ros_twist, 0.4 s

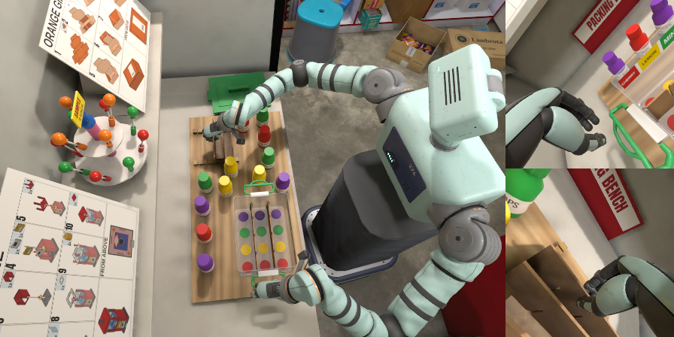R 587 -354 76, -3 -20 -98, 99 -15 0, 0, tips 13 34 104, 17 45 105, 4 45 105. L 545 210 164, -1 0 -100, -99 15 1, 14, tips 12 -26 105, 18 -52 105, 3 -53 105. Base. Camera 617 286 1109, -12 -42 -90, -97 25 1

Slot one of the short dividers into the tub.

right_twist: {linear: {x: 0.000, y: -0.001, z: 0.147}, angular: {x: 0.01, y: 0.01, z: 0.19}}
right_gripper: {position: 0.000}
right_thumb: {thumb_x: 0.000, thumb_y: 0.000, thumb_z: 0.000}
right_index: {index_x: 0.000, index_y: -0.003, index_z: 0.000}
right_middle: {middle_x: 0.000, middle_y: 0.000, middle_z: 0.000}
left_twist: {linear: {x: 0.000, y: 0.000, z: 0.000}, angular: {x: 0.00, y: 0.00, z: 0.00}}
left_gripper: {position: 0.014}
left_thumb: {thumb_x: 0.000, thumb_y: 0.000, thumb_z: 0.000}
left_index: {index_x: 0.000, index_y: 0.000, index_z: 0.000}
left_middle: {middle_x: 0.000, middle_y: 0.000, middle_z: 0.000}
cmd_vel: {linear: {x: 0.000, y: 0.000}, angular: {z: 0.000}}
